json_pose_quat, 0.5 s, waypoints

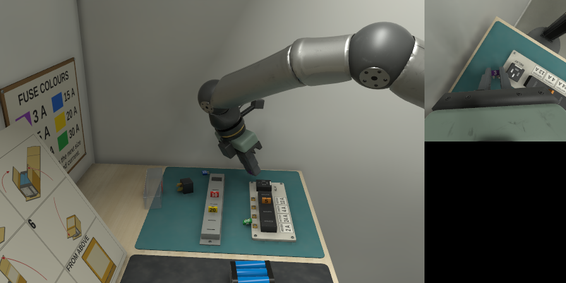R 559 -299 39, -41 -25 -88, -59 80 5, 18. Camera 603 585 464, 6 -93 -37, -100 -7 1
{"arm": {"position": [0.559, -0.299, 0.039], "rotation": [0.242, 0.310, -0.918, 0.054], "gripper": 0.018}}

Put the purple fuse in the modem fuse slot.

{"arm": {"position": [0.570, -0.182, 0.048], "rotation": [0.127, 0.637, -0.752, 0.112], "gripper": 0.009}}
